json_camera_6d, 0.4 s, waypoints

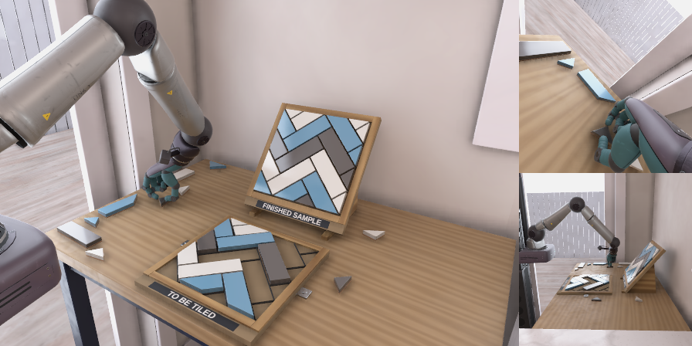R -262 75 1072, 1 92 39, -93 -14 34, 11, tips 18 28 107, 18 64 108, 6 44 70, -10 41 62, -21 39 56. Base. Camera 501, 0 -92 -40
{"arm": {"position": [-0.262, 0.075, 1.072], "rotation": [-0.369, 0.369, -0.853, -0.929, -0.140, 0.342], "gripper": 0.011, "thumb": [0.018, 0.028, 0.107], "index": [0.018, 0.064, 0.108], "middle": [0.006, 0.044, 0.070], "ring": [-0.010, 0.041, 0.062], "little": [-0.021, 0.039, 0.056]}, "base": [0.000, 0.000, 0.000]}

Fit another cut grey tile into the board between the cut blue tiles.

{"arm": {"position": [-0.256, 0.054, 1.048], "rotation": [-0.427, 0.359, -0.830, -0.904, -0.162, 0.395], "gripper": 0.008, "thumb": [0.018, 0.030, 0.105], "index": [0.018, 0.061, 0.106], "middle": [0.006, 0.045, 0.066], "ring": [-0.010, 0.041, 0.059], "little": [-0.021, 0.040, 0.054]}, "base": [0.000, 0.000, 0.000]}
